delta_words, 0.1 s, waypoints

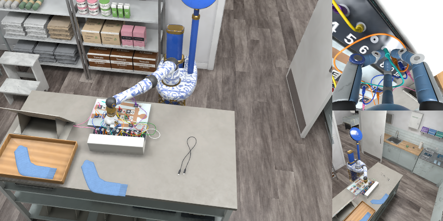R -362 1702 1250, -11 98 -18, -96 -16 -24, 16, tips 0 -15 147, 14 8 147, -13 8 147. Base. Camera 1796, 1 76 65, 100 -1 0

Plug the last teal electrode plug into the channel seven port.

R left 1 tipaway 0 close 11t500506500i495497500m505497500 B500500500
